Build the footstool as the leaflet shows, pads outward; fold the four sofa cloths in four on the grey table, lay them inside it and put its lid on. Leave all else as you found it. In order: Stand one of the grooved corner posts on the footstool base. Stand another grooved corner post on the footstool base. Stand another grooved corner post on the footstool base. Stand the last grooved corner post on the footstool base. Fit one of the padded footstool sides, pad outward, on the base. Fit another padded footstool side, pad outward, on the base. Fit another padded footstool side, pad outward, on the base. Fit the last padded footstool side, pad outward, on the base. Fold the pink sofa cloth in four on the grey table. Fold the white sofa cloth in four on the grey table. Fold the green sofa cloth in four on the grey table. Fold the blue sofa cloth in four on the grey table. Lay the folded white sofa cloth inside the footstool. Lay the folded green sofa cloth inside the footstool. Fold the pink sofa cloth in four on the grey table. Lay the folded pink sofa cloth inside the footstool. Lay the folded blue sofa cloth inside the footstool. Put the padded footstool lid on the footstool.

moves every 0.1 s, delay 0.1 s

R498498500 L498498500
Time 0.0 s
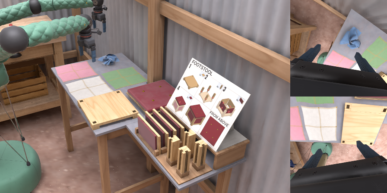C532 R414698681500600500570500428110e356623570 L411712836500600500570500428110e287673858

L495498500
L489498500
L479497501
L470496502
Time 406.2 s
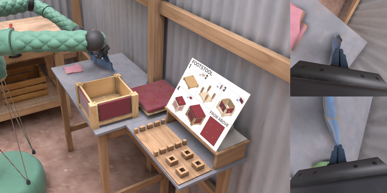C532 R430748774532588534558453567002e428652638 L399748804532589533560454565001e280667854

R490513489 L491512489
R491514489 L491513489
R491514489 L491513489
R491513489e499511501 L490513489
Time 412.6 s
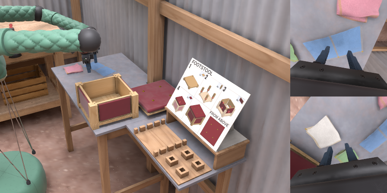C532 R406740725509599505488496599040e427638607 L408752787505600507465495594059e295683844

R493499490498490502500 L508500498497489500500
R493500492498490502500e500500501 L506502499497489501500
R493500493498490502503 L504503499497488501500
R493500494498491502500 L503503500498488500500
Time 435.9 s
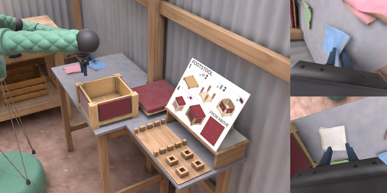C532 R399742717501600500452500588043e427638604 L401764805551571451448570549017e248708850

L498497500
L496494502
L494490504
L492487506
L490484508
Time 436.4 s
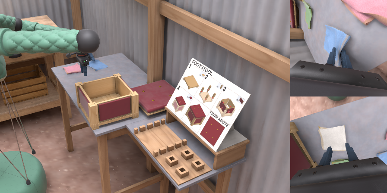C532 R399742717501600500452500588043e427638604 L399762807551571452448570549017e246706851

L489481509
L491483507
L496490503
hold
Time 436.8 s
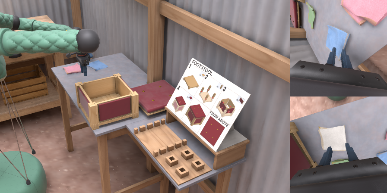C532 R399742717501600500452500588043e427638604 L395756811551571452448570549017e242703853

hold
hold
R499501499 L497496500
R499503500 L494493503501501501503
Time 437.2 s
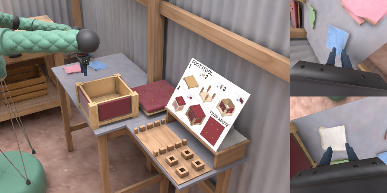C532 R399742717501600500452500588043e427639604 L395756811551571451448570549017e242702853

R498506502 L492490506502501502500
R498508503499500500496 L490487508503502504500
R498511503 L486484511503503505500
R498514504499501499494 L484482513504503505500
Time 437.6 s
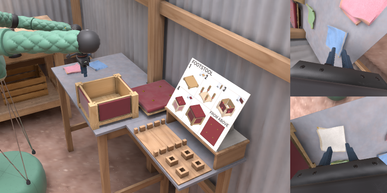C532 R398746719501600499452501588042e428641607 L392752814547575453447567552020e240698855

R497515505499501499500 L483481514504503505500
R497513505499501499500 L483480513504503506504
R498514504499501499500 L483480513504503506500
R498514503499501499497e501508519 L484480513504503506503
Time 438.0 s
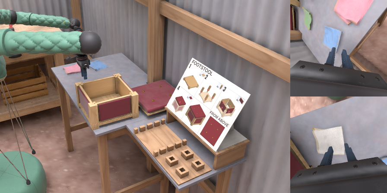C532 R397752721502600497454503589037e428645613 L385744820539581455444559558024e237691857

R498515503499500499500 L483480514504503506500
R499514503499500499500 L484480514504503506500
R498515502 L484480514504504506500
R498515501499500500500 L484481513504504505500e504487503
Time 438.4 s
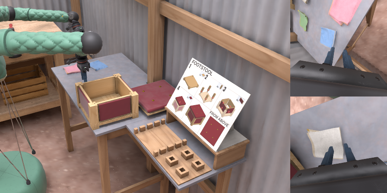C532 R397759723503600495454506589034e429648618 L378736827530586458442551564027e235685859

R499514500 L485482512504503505500
R500510500500500499500 L487485509503502504503
R499507500500500499500 L491489506503502503500
R499504500 L494492504502501502500
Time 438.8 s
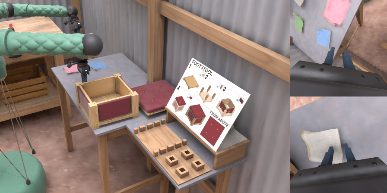C532 R397765723503600494454507589034e429651620 L372730832523590462442544569030e233680860

R499502499 L496495501
hold
hold
L500498499
